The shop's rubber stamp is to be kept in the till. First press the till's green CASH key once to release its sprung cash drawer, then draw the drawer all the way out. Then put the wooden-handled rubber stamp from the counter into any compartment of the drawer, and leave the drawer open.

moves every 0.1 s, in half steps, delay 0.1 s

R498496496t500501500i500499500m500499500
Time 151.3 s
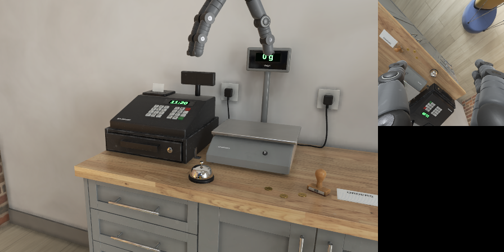C515 R524504425500600500408500461152t500408677i515590678m485590678e558374327

R494502505502498500500t500509500i500491500m500491500e515520515
R488510519504494500500t500512500i500488500m500488500e531540529
R481520538506488499500t500511500i500489500m500489500e528548548
R473528559508484499500t500509499i500490499m500490499
R465536574510482501500t500507500i500489500m500489500
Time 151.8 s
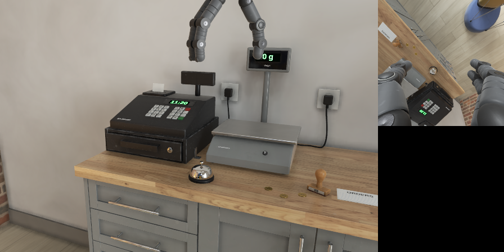C515 R521507431500600503410502456134t500421677i515577679m485577679e562379332

R458542584512478501500t500506500i500489500m500489500
R456544588514476501500t500506500i500489500m500489500
R456544588514476501500t500507500i500489500m500489500e481530580
R456544592514474501500t500507500i500489500m500489500
R458544592514474501500t500508500i500489500m500489500
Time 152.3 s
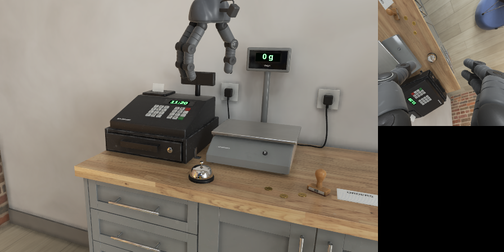C515 R511519455499599511421506439107t500431677i515561678m485561678e558386352

R458546592516474501500t500508500i500496500m500496500
R458546592516476503500t500509500i500495500m500495500
R456546592516476503500t500509500m500497500
R456544592516474501500t500504500i500500499m500500499
R456544592516474501500t500503500i500494500m500494500e462536572
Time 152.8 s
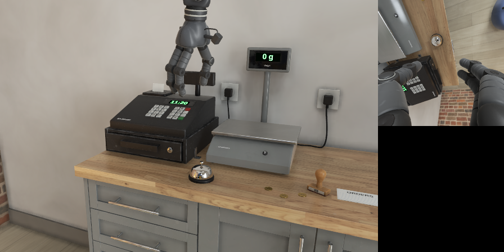C515 R500532480495598521436513424086t500443677i515552678m485552678e550394372

R456544592516474503500i500498500m500499500
R458546592516474503500t500504499
R458546592516476501500t500507500i500496500m500496500
R460548590512482501500t500514499i500490499m500490499
R458550588508490501500t500501500i500501500m500501500
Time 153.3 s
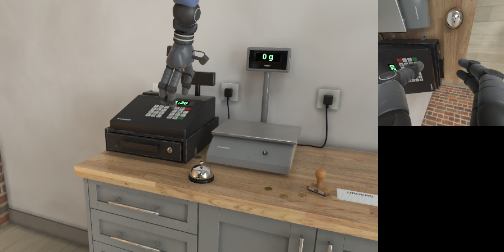C515 R489545505489595530455522414077t500449677i515548678m485549678e539403391

R461548582
R464540570
R475530551
R481518532m500501500
R490506517
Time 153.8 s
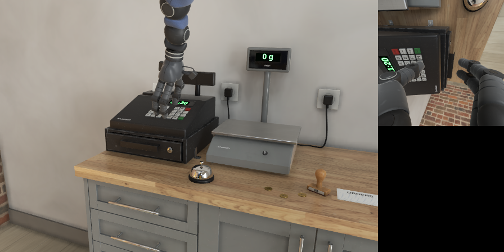C515 R482556523488594531457523413079t500449677i515550678m485550678e525414407

R495498507
R496496500
R498498498
hold
hold
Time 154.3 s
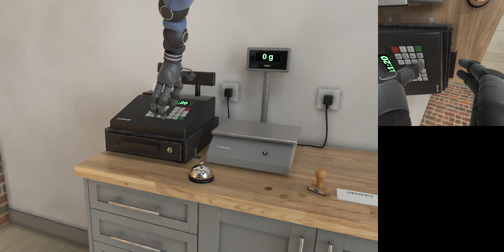C515 R480558526487594532457524413079t500449677i515550678m485550678e523416409

hold
hold
R498494496
R499492494
R499492492
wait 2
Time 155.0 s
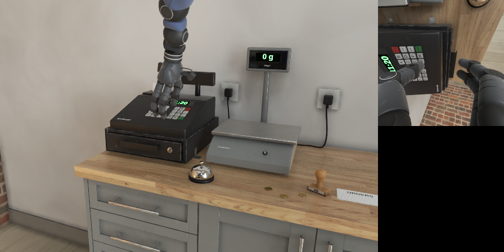C515 R480557526487594532457524413079t500449677i515550678m485550678e523415408

hold
R506508503
R517522512
R526538520500498502500
R530546523
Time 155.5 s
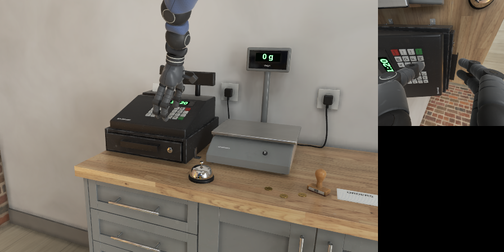C515 R483561528487594532457524413079t500449677i515550678m485550678e523417409

R524544518
R511534511500500500500
R503524506
R500518502
R500508500
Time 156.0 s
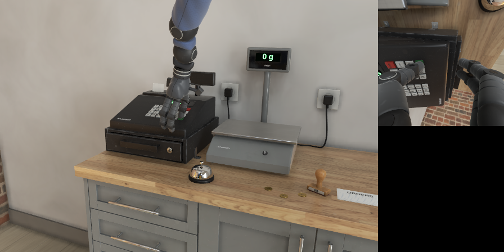C515 R487571532486594531457523412079t500449676i515550678m485550678e522426414

hold
R502506500t500499501
hold
Rt500498501
R500506498
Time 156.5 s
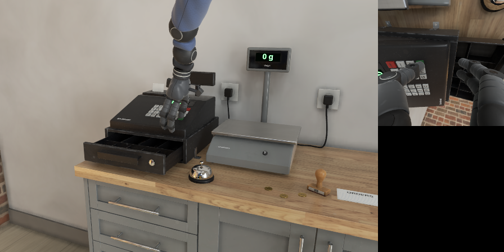C515 R487571532487594533458525413078t500450676i515550678m485550678e522427414

R500504498t500497501
R497490494
R493472489t500497501
R478454476496500502500t500497500
R458444460494498505500t500500499
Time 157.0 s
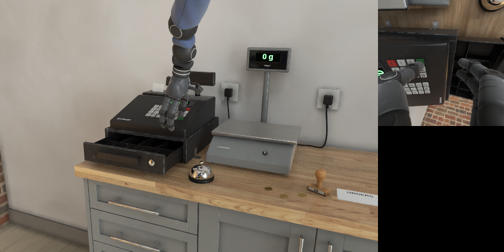C515 R486569531486594532457524413081t500447677i515550678m485550678e522425413

R433458444492498505500
R412480438488496505500t500502500
R400496437487496507500t500501500
R400502439487496507500
R404504439489496507500
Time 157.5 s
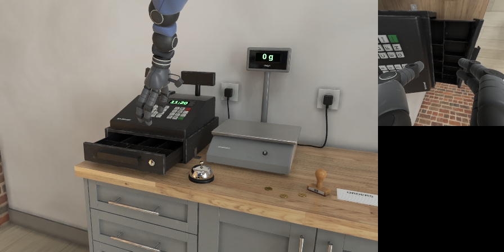C515 R468562518482595525458516410080t500448677i515550678m485550678e521417410

R404506439489496509500
R414528440489496509500
R427554448491496507500
R453580466
R476588484
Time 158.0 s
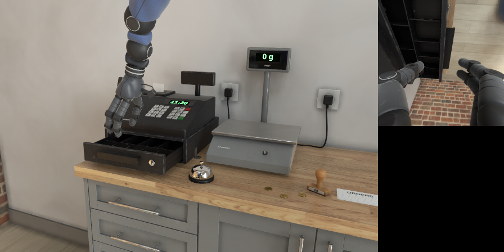C515 R444571503475596515461504408080t500448677i515550678m485550678e515419414

R493584493
R499572494
R499558492
R497548486
R490530477
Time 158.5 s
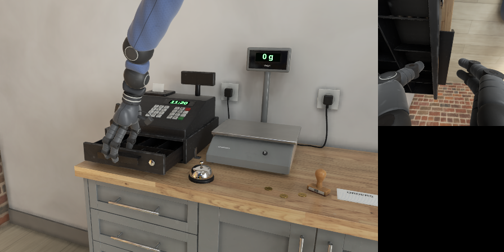C515 R443590502475596514461503408080t500448677i515550678m485550678e511432420

R485512463
R479500452
R476496440
R469496427t500503500
R466498417t500504500
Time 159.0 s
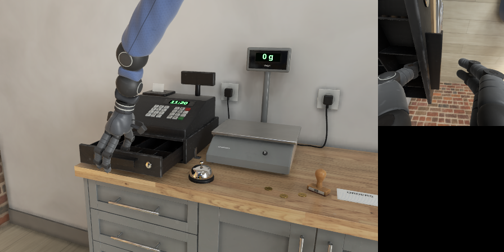C515 R439595492475596515461504408082t500445677i515550678m485550678e512432420

R464498411
R462496409498500500500t500504500
R464496415t500504500
R469498425t500504500
R474498438
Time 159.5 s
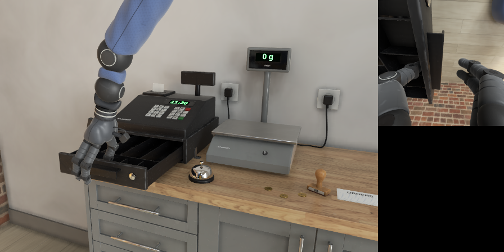C515 R429595469475596515461504408080t500447677i515550678m485550678e513429419

R479496452t500503500
R485496463
R487496471
R492496483
Rt500504499
